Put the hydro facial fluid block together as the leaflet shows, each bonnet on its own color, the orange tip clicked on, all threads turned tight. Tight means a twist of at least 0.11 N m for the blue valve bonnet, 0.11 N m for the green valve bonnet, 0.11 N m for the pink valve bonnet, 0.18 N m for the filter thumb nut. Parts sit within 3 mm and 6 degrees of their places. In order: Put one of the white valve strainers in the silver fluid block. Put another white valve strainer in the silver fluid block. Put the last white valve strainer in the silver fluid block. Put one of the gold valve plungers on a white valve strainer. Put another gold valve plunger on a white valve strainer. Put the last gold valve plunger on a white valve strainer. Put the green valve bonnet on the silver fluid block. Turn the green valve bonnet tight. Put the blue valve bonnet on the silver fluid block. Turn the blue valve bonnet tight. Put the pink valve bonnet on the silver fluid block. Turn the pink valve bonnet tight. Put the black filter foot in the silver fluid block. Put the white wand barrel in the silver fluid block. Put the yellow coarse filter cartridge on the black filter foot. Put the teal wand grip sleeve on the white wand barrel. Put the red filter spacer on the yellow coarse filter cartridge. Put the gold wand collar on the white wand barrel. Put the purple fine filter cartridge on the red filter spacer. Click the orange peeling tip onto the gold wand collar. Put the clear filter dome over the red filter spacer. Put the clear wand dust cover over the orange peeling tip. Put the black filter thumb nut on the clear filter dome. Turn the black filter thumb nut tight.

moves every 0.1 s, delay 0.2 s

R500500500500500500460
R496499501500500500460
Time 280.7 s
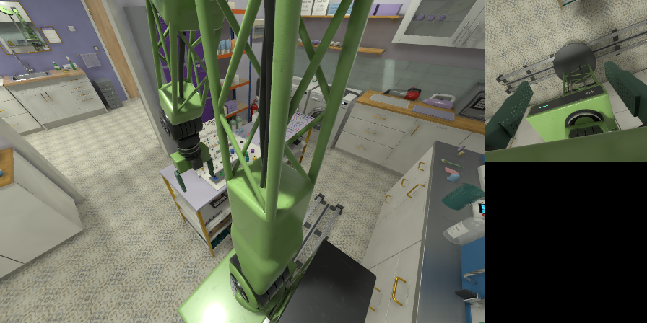C543 R455619352501600499577500564104e501466295 E453542

R490498503500500500460
R480496507500501500460
R468494511500501500460
R458493514500501500460
R452492516500502500468
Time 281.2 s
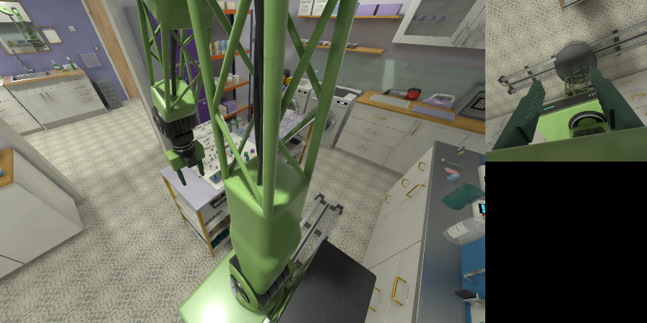C543 R448618354501600500578500563056e499467297 E453542

R450491516
R450491516500501501500
R450491516500501501500
R450491516500502501500
R451491516
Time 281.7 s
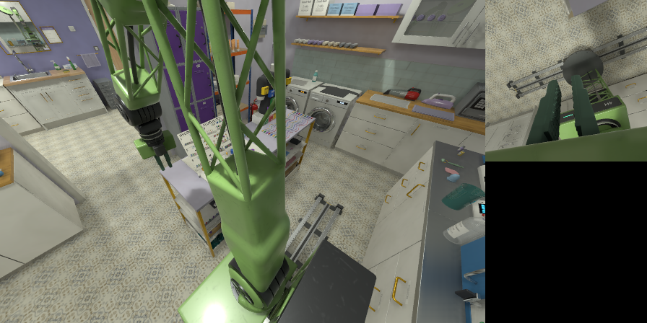C543 R422613363501600499579500561016e485469307 E453542

R451491517500501501500
R450490517500502501500
R450491516
R450491516501501501500
R450491516501502501500
